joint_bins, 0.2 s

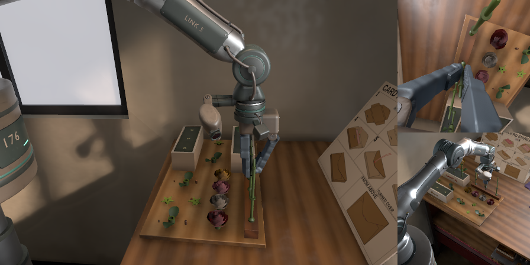R joints 8 73 54 0 50 -87, 758 -101 937, 3 -1 -100, -98 19 -3, 5. Torso joints 378. Base. Camera 630 -675 1302, 2 91 -41, 100 -4 -4

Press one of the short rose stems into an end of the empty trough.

124 111 150 128 124 132 0 128 128 128 128
